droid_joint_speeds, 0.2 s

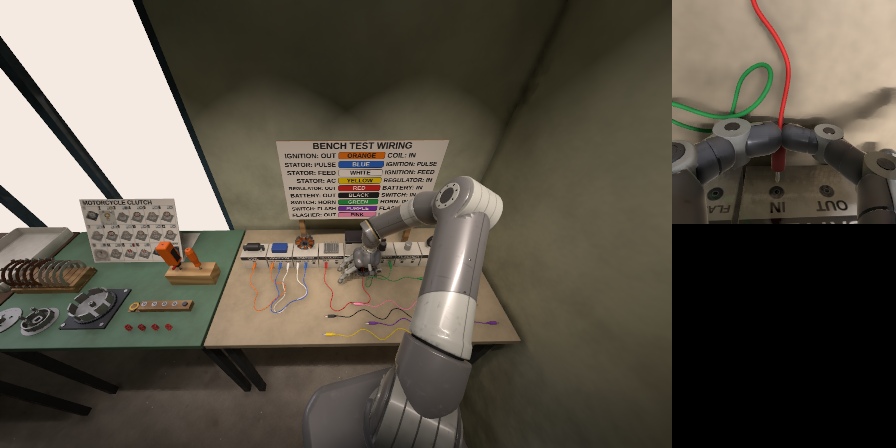R joints 41 57 35 101 -56 42 -70, 594 -116 32, 2 7 -100, 22 97 7, 0, tips 0 -14 159, 30 97 175, 0 7 161, -30 97 175. Torso joints 831. Base. Camera 21 137 906, 71 -17 -68, -23 -97 0

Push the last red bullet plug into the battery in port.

[0.13, 0.05, 0.09, -0.02, 0.04, 0.01, -0.20, 1.00, 0.000, 0.000, 0.000, 0.000, -0.006, 0.005, 0.000, -0.003, -0.007, 0.000, -0.006, 0.003, 0.000, 0.000, 0.000, 0.00]
